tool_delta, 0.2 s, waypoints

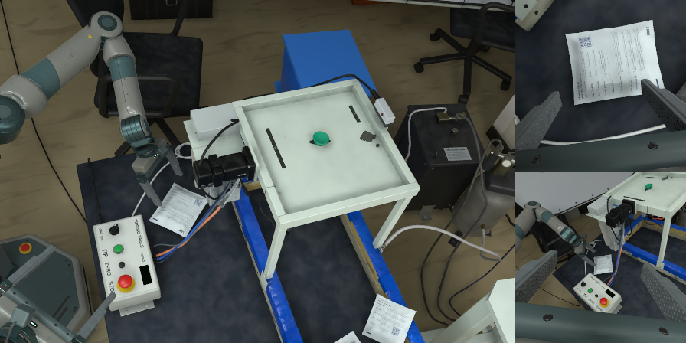R -236 953 397, 30 48 82, 81 33 -49, 128. L -145 1506 950, 36 92 -17, -43 0 -91, 122. Camera 1571, 8 82 56, 100 -10 0

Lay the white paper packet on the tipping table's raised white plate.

R500502500500500500500 L532528531501500499500
